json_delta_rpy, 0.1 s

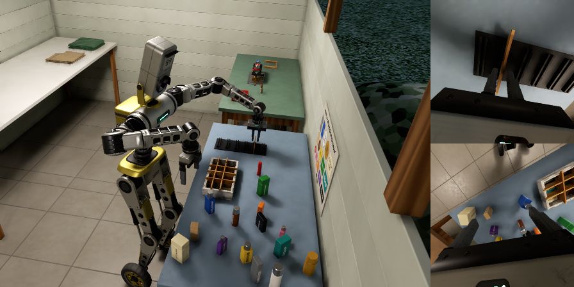R 390 -250 275, 0 0 -100, 0 100 0, 110. L 464 474 70, 0 0 -100, -97 -25 0, 21. Base. Camera 924 -1293 1189, -32 78 -54, 91 41 5

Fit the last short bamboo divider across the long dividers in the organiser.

{"left": {"position": {"x": -0.6, "y": 0.5, "z": -6.6}}}
